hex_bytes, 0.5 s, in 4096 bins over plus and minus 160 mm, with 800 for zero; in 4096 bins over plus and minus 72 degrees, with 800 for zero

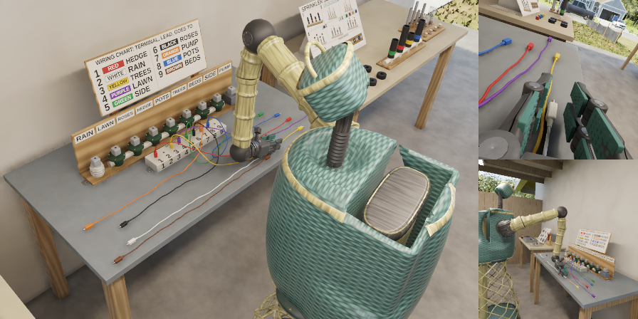R 216 1314 1650, 66 31 69, 72 0 -69, 28. Base. Camera 1355, 3 65 76, 100 -5 0

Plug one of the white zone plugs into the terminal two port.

7927F981C800800800C01800800800
